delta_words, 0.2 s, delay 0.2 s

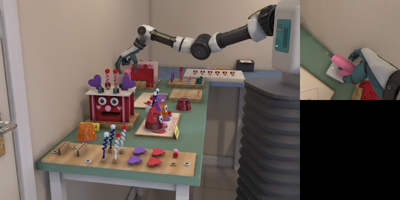R -117 304 1668, 0 100 0, -100 0 4, 62, tips 15 9 124, 23 85 126, 6 86 126, -10 40 66, -21 39 59. Base. Camera 434, 0 27 96, 100 0 0

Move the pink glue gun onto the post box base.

R right 0 close 15t500507500i500491500m500490500r500500500l500500500 B500500500
